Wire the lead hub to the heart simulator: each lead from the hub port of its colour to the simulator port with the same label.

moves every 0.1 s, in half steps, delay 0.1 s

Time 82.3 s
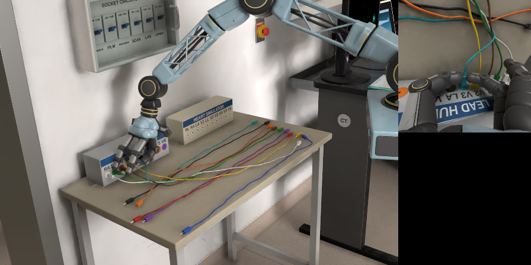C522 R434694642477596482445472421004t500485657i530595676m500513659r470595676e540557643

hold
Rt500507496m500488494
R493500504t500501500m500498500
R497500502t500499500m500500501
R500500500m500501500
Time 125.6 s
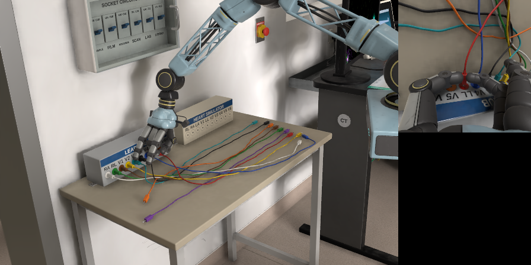C522 R449694660479596482447473420004t500485658i530595676m500513659r470595677e549552655

Re497504499
hold
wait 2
R493500504t500507496m500489494
Rt500500499m500499500
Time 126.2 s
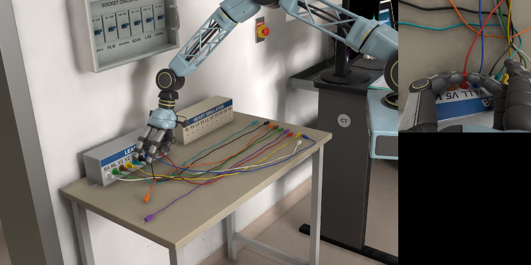C522 R449694660478596482447473419004t500485658i530595676m500513659r470595677e549552655

R497500502t500499500m500501500
R500500500
R502500499t500499500
R502500496t500498500m500500499
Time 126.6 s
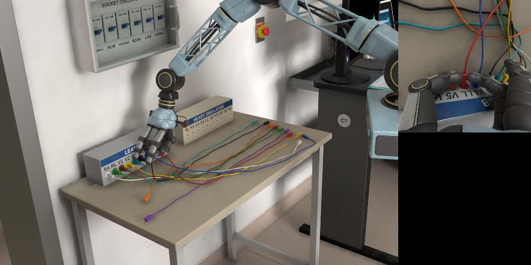C522 R449694660478596482447473419007t500484658i530595676m500515660r470594677e549551655

R503502491t500495500m500504500
R506504484498502501500t500497500m500502500
R508504483501500504500m500501500
R510502486504498507500t500502500i500529480m500499500r500530480
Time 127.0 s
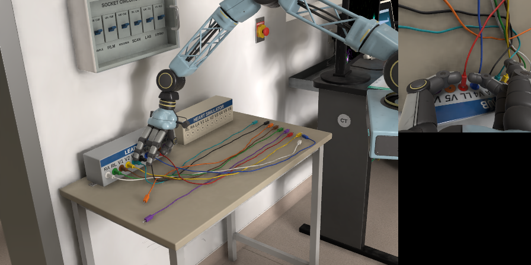C522 R449694659478596482446473420013t500481658i530595676m500517660r470594677e549551654

R509500492t500506500m500495500
R504500495i500525483
Rm500495500
R498500501t500504500m500495500
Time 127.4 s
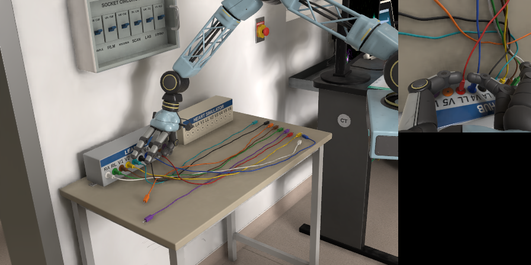C522 R451694656475596484448473419006t500484658i530622659m500514660r470621659e550548653

R497496502t500499500m500495500
R494496506t500498500m500495500
R490498509t500501499m500498499
R487498513t500505497i500497503m500494496r500497503
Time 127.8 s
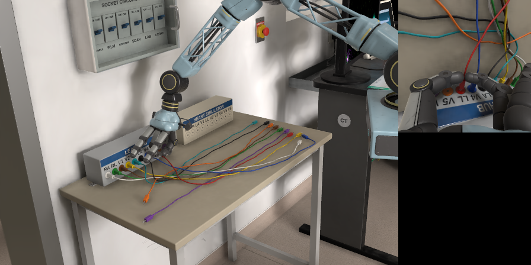C522 R450694657476596483448473419000t500485658i530625657m500509660r470624657e550549654

R482498517t500509495i500493506m500490493r500494505
R477494520t500509495i500491508m500488493r500492506
R475492520i500492507r500492506
R476490518i500492506r500492506
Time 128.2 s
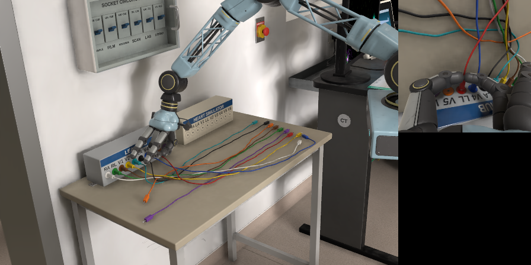C522 R450695657477596483448473419000t500486658i530619662m500508659r470619661e550550654

R488496511502498503500t500509496i500492506r500492505
R495498503i500494504r500492505
R498498501r500492505
R500498500r500493504
